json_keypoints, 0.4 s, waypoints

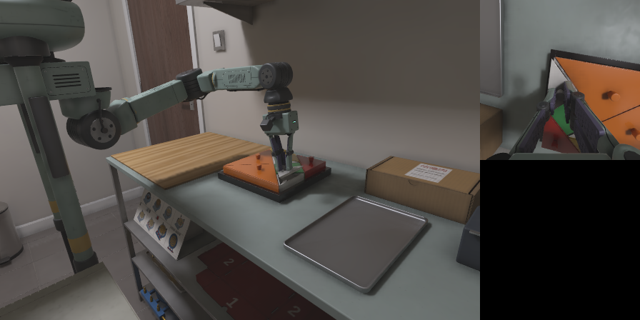R 613 -368 86, 0 -12 -99, -19 97 -12, 13. Base. Camera 29 -857 369, 61 72 -33, 75 -66 -6
{"arm": {"points": [612.5, -352.9, 205.3, 616.0, -383.5, 88.1, 609.9, -351.5, 84.2]}, "base": [0.0, 0.0, 0.000]}

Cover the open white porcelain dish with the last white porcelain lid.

{"arm": {"points": [612.3, -353.9, 200.8, 614.7, -378.3, 82.9, 610.9, -358.6, 80.5]}, "base": [0.0, 0.0, 0.001]}
